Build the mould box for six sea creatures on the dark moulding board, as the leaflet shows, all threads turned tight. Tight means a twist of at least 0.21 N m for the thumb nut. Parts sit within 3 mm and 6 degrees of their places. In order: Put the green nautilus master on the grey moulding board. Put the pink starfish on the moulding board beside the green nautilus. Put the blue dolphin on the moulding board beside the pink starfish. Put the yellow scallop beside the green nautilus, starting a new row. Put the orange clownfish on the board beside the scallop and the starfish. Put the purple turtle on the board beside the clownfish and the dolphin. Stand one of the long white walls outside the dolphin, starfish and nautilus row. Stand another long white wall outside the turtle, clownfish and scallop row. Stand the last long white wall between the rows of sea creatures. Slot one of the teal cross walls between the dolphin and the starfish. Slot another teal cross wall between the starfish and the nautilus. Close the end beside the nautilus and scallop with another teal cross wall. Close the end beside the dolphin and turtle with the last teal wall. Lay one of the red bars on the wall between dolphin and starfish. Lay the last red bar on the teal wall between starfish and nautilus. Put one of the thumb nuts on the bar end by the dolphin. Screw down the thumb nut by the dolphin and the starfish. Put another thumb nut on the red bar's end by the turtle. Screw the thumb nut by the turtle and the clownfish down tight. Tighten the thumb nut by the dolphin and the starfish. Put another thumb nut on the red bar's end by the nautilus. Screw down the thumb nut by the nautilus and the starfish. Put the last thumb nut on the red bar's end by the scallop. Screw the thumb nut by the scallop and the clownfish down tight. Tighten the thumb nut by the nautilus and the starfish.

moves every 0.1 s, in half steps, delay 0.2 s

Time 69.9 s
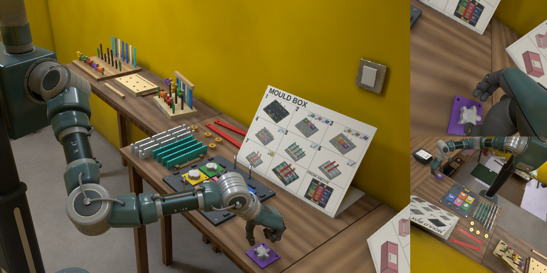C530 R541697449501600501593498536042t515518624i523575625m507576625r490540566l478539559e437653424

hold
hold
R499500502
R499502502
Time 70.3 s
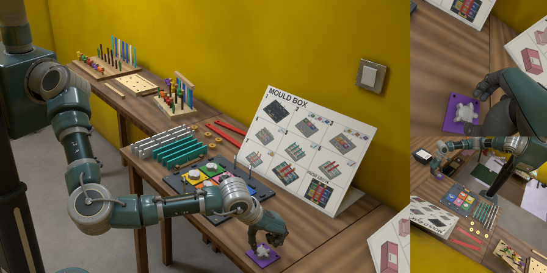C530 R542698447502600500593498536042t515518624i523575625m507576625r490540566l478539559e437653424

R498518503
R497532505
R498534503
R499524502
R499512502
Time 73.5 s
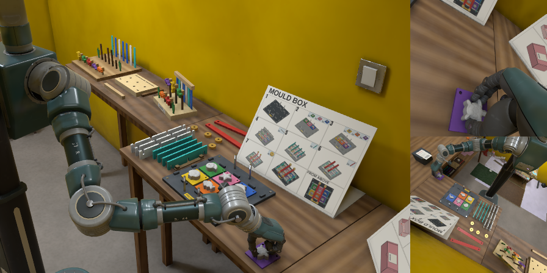C530 R542705448502600500594498535029t515523625i524566626m506570626r490540566l478539559e437655426

Ri500494500
Rt500505499i500497499m500498499
Rt501511498i499496498m500495499r500500498l501500498
Rt501516496i499495497m500494498r500500497
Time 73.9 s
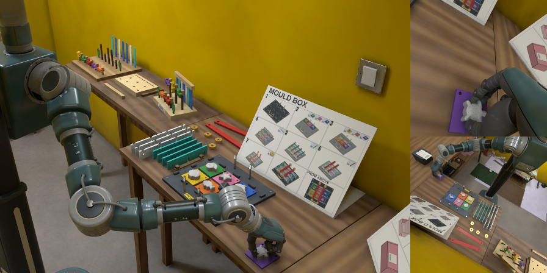C530 R542705448502600500594498535027t515523625i524560626m506569626r490540566l478539559e437655426

Rt501514497l501500497
Ri499492498m500494498r500500497
Ri498492498r500500497l500500498
Rl500500498
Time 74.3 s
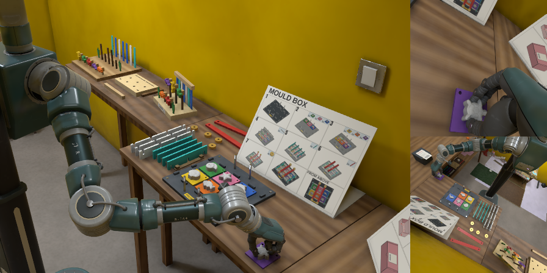C530 R542705448502600500594498535023t515526624i524560625m507568625r490540563l479540557e437655426

Rt502512497r500500497l500500498
hold
R498494503r500501497l500501498
R497478508
R492462519
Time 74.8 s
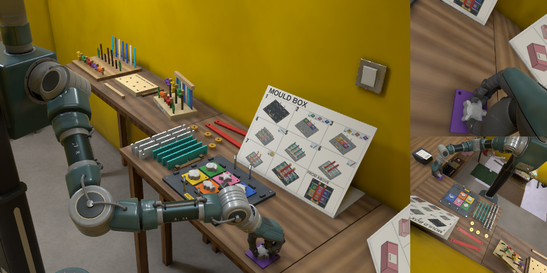C530 R542705448502600500594498535023t515525624i524560626m507567625r491540559l479540554e437655426

R475462553r499501498l500501498e494490491
R457472590499502502500
R447484614t503513497
R445488620502504501500t503515497i498491497m499493498r500502499
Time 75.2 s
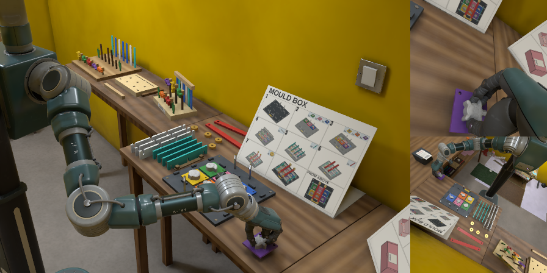C530 R539699454502600500594498535023t515525624i524560626m507567625r490541557l478541552e436654425

R444494622t503517496i498490497
R446492623t502518495m500493497
R446492623500502500500
R448494617
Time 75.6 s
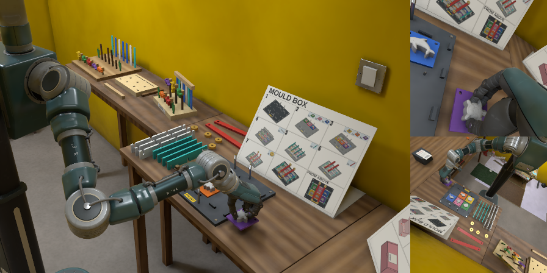C530 R528697478501600501594499533023t515526624i524560626m506567625r490543556l478541551e434657426

R456500598502502501500e526516523
R466508574
R481512541
R491512516t502511497i499492497m500495498
